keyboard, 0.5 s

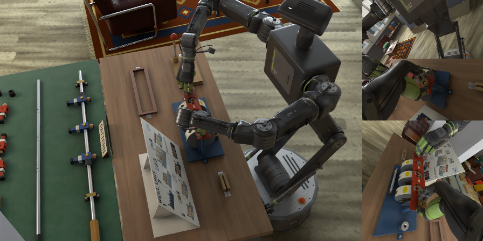R -19 1364 1302, 0 100 0, -19 0 -98, 17, tips 16 32 124, 25 63 125, 5 66 125, -10 41 58, -21 40 53. L 32 1365 1050, 0 100 1, -57 1 -82, 17, tips 15 -32 123, 25 -64 125, 6 -64 124, -10 -43 56, -22 -42 51. Base. Camera 2392, -3 77 63, 100 4 0

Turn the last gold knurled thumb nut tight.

R> a1 e13 x15 ring -1 1 -2 little 0 1 -1 L> x15
